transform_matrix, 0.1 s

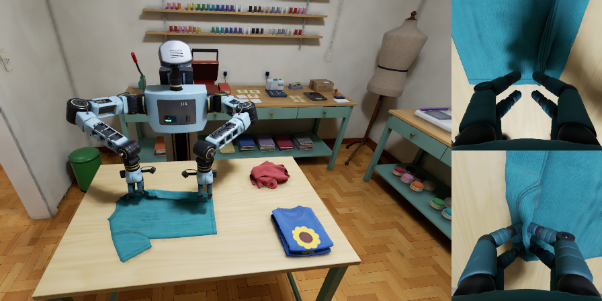R 469 -182 45, 0 0 -100, 100 8 0, 0, tips 18 -10 129, 19 6 127, -19 9 128, -19 -7 128. L 547 113 77, 0 0 -100, -100 1 0, 16, tips 18 16 131, 19 -16 131, -19 -17 131, -19 16 131. Base. Camera 1333 63 788, -84 14 -53, 14 99 4
right matrix: -0.077 0.997 0.001 0.469 0.997 0.077 0.002 -0.182 0.002 0.001 -1.000 0.045; gripper: 0.000; thumb: 0.018 -0.010 0.129; index: 0.019 0.006 0.127; middle: -0.019 0.009 0.128; ring: -0.019 -0.007 0.128
left matrix: -0.012 -1.000 0.002 0.547 -1.000 0.012 0.001 0.113 -0.001 -0.002 -1.000 0.077; gripper: 0.016; thumb: 0.018 0.016 0.131; index: 0.019 -0.016 0.131; middle: -0.019 -0.017 0.131; ring: -0.019 0.016 0.131
base: 0.000 0.000 0.000

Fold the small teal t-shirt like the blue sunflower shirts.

right matrix: -0.073 0.997 0.001 0.461 0.997 0.073 0.002 -0.182 0.002 0.001 -1.000 0.062; thumb: 0.019 0.011 0.117; index: 0.019 -0.023 0.106; middle: -0.019 -0.023 0.106; ring: -0.019 0.024 0.106
left gripper: 0.017; index: 0.019 -0.017 0.131
